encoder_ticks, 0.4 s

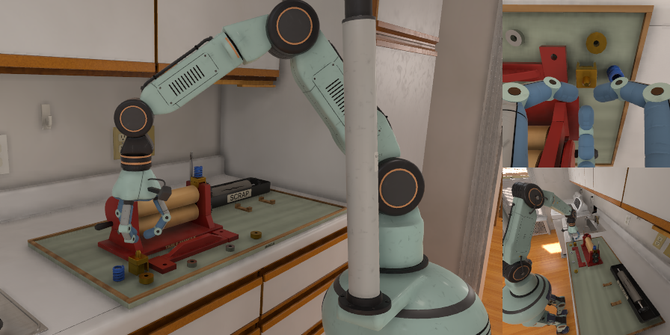R joints -47 26 97 -6 54 -10, 340 373 89, -1 0 -100, 49 87 -1, 20, tips 0 -18 132, 15 9 132, -15 9 132. Torso joints 292. Base. Camera -379 868 426, 63 -75 -21, -76 -65 4
1508,2339,3149,1979,2658,1935,20,0,-18,132,15,9,132,-15,9,132,292,0,0,2048

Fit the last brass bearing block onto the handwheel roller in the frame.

1512,2357,3161,1977,2628,1935,20,0,-18,133,16,9,132,-16,9,132,292,0,0,2048
